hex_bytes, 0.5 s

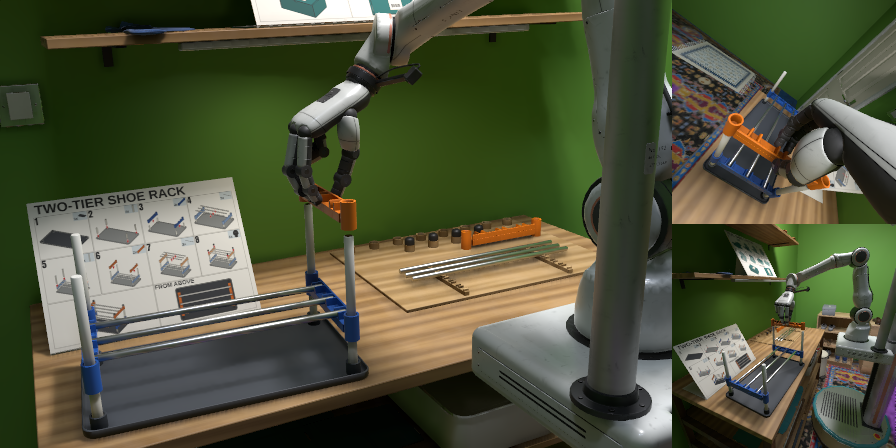R -31 298 1183, -4 100 -2, -92 -4 -38, 18, tips 21 47 176, 33 87 178, 9 86 178, -15 61 79, -31 59 72. Base. Camera 602, -1 29 96, 100 4 0

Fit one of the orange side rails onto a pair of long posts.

8067EC90A83C7BB847F9F800800800800800800800800800800800800800800800800800800
